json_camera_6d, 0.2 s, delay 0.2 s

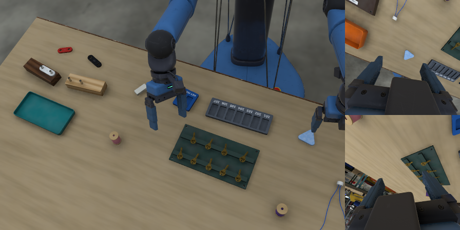R -12 10 1075, 9 88 46, 79 -34 50, 94. L 426 33 969, 11 46 88, -99 -6 16, 94. Camera 1083, -11 -46 -88
{"right": {"position": [-0.012, 0.010, 1.075], "rotation": [-0.604, -0.322, 0.729, 0.792, -0.344, 0.505], "gripper": 0.094}, "left": {"position": [0.426, 0.033, 0.969], "rotation": [-0.129, 0.887, -0.444, -0.986, -0.065, 0.157], "gripper": 0.094}}

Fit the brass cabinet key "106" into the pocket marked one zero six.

{"right": {"position": [-0.011, 0.012, 1.081], "rotation": [-0.604, -0.322, 0.729, 0.792, -0.343, 0.505], "gripper": 0.094}, "left": {"position": [0.427, 0.035, 0.974], "rotation": [-0.129, 0.886, -0.445, -0.986, -0.065, 0.157], "gripper": 0.094}}
